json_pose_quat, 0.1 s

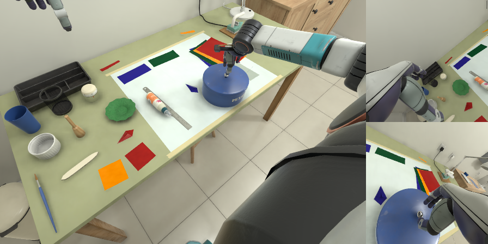R 473 -586 140, -1 0 -100, 76 -65 -1, 35, tips 15 22 122, 21 73 123, 4 73 123, -12 74 120, -28 76 107. L 548 -96 470, 0 0 -100, -100 0 0, 93, tips 15 10 122, 21 -103 119, 4 -105 123, -13 -106 119, -28 -102 98. Camera 94 -46 639, 45 -37 -81, -63 -78 0
{"right": {"position": [0.473, -0.586, 0.140], "rotation": [0.003, -0.907, -0.421, 0.002], "gripper": 0.035, "thumb": [0.015, 0.022, 0.122], "index": [0.021, 0.073, 0.123], "middle": [0.004, 0.073, 0.123], "ring": [-0.012, 0.074, 0.120], "little": [-0.028, 0.076, 0.107]}, "left": {"position": [0.548, -0.096, 0.470], "rotation": [0.000, 0.707, -0.707, 0.000], "gripper": 0.093, "thumb": [0.015, 0.010, 0.122], "index": [0.021, -0.103, 0.119], "middle": [0.004, -0.105, 0.123], "ring": [-0.013, -0.106, 0.119], "little": [-0.028, -0.102, 0.098]}}

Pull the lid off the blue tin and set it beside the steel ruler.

{"right": {"position": [0.475, -0.586, 0.134], "rotation": [0.002, -0.909, -0.416, 0.000], "gripper": 0.036, "index": [0.021, 0.074, 0.123]}, "left": {"position": [0.549, -0.096, 0.470]}}
